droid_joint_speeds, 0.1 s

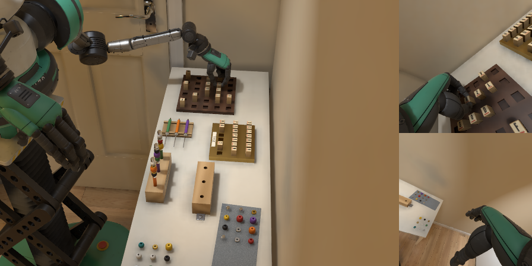R joints 99 79 -45 121 -88 104 -140, 368 -307 479, -1 0 -100, 100 0 -1, 96, tips 15 -12 123, 21 106 124, 4 106 125, -13 107 122, -28 104 102. L joints -5 36 29 94 42 -64 -9, 425 548 43, 1 1 -100, -97 -22 -1, 3, tips 15 -34 124, 16 -60 125, 6 -43 73, -10 -41 64, -21 -39 58. Torso joints 305. Base. Camera 795 -789 1036, -24 71 -66, 95 31 0

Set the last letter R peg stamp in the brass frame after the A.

[0.00, 0.00, 0.00, 0.00, 0.00, 0.00, 0.00, 0.00, 0.000, 0.000, 0.000, 0.000, 0.000, 0.000, 0.000, 0.000, 0.000, 0.000, 0.000, 0.000, 0.000, 0.000, 0.000, 0.00, 0.01, 0.00, 0.01, 0.00, -0.02, 0.01, 1.00, 0.000, 0.000, 0.000, 0.005, 0.009, 0.002, 0.000, -0.001, -0.016, 0.000, 0.000, -0.016, 0.000, 0.000, 0.000, 0.000, 0.000, 0.000, 0.00]
